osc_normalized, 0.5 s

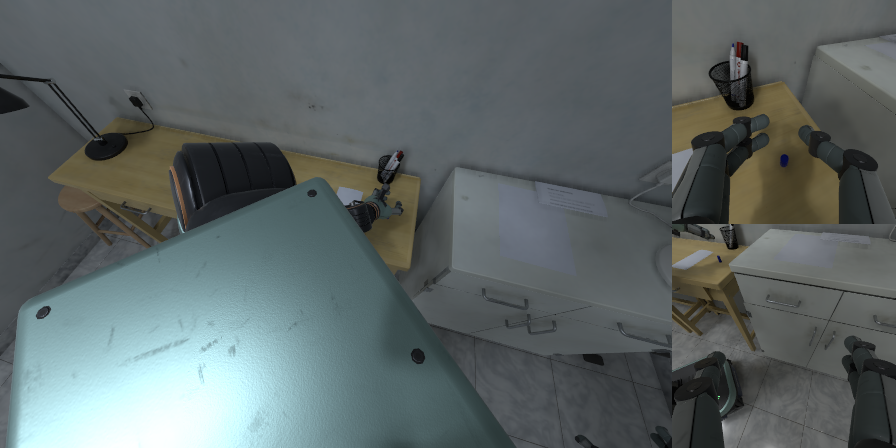R 497 -328 169, 37 70 -61, 90 -44 3, 126, tips 0 -75 146, 12 74 147, -12 74 147. L 484 378 111, 81 27 -52, 32 -95 0, 32, tips 0 25 146, 12 -24 146, -12 -24 146. Camera 85 57 769, 25 44 -86, 87 -50 0

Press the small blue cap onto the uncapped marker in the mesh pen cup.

[0.001, -0.001, -0.128, 0.000, 0.000, 0.000, -1.00, 0.000, 0.000, 0.000, 0.000, 0.000, 0.000, 0.000, 0.000, 0.000, 0.000, 0.001, -0.123, 0.000, 0.000, 0.000, 0.50, 0.000, 0.000, 0.000, 0.000, 0.000, 0.000, 0.000, 0.000, 0.000]
